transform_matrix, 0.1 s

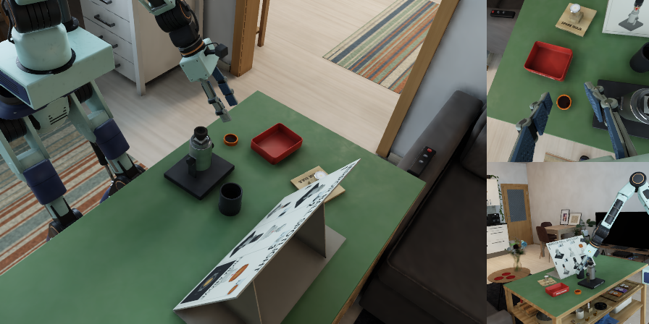R 468 236 914, 48 22 -85, 42 -91 0, 60. Base. Camera 1016 -513 1670, -37 58 -72, 79 61 9
matrix: 0.769 0.423 0.480 0.468 0.361 -0.906 0.222 0.236 0.528 0.002 -0.849 0.914; gripper: 0.060
base: 0.000 0.000 0.000

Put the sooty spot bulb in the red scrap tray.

matrix: 0.781 0.391 0.487 0.472 0.334 -0.920 0.205 0.202 0.528 0.002 -0.849 0.956; gripper: 0.057
